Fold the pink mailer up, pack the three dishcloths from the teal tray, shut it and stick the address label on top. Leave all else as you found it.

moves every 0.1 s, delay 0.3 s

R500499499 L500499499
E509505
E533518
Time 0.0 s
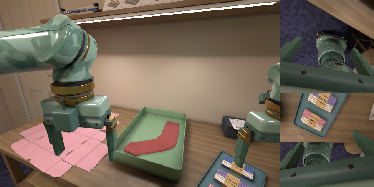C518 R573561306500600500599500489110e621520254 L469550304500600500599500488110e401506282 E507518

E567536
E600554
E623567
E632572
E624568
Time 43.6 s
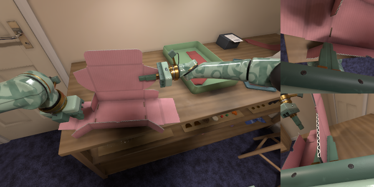C548 R497587355401514494493499600003e594547311 L442604312515596523598483507000e375547258 E489548

L501533500
L499512500
hold
hold
L484499514
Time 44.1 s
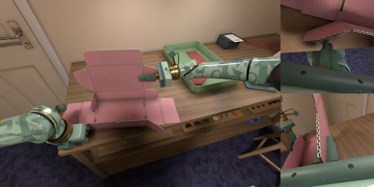C548 R496587355401514494493499600003e594546311 L446622298516597519598483506000e375556253 E489548

L470497528
L473494538498500500500
L487493543496500500500
L506494543495501500500
L522495538495501500500
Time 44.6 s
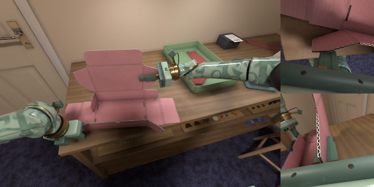C548 R496587355401514494493499600003e594547311 L439622304516597519598483506000e373554252 E489548

L535496526494501500500
L543498512494501499500
L543501493494501499500
L536499479496500500500
L518477487501499500500
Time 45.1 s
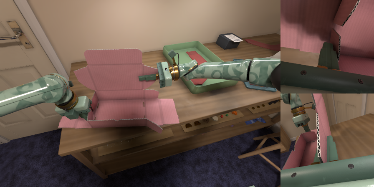C548 R496587355401514495494499600002e594547310 L444619323516598509598483506000e385553268 E489548

L498456503506499501500
L473459514508499504500
L454476518508499507500
L444490520507499509500
L440497521506499508500
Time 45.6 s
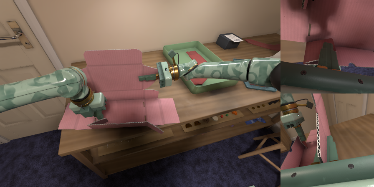C548 R496587355401514494493499600002e594547311 L457609320516598507598484507000e390548275 E489548

L440502519505499503500
L439506515505499497500
L442511511506500488500
L445516508506500481500
L457529506505499477500
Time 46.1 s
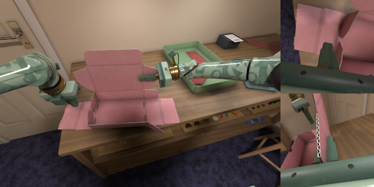C548 R496587355401514494494499600002e594547311 L429603329505598520600494507000e379544264 E489548

L470538505504499476500
L484528503503499484500
hold
hold
L501501500
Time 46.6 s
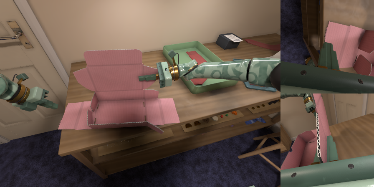C548 R496587355401514494494499600002e594547311 L404615333536589528592461506000e371553248 E489548

R500509498498500500500
R504505499498500503500 L500503500
R508501499498500507500 L501503499
R511499499498500509500 L503503499
R511498499499500509500 L506502499
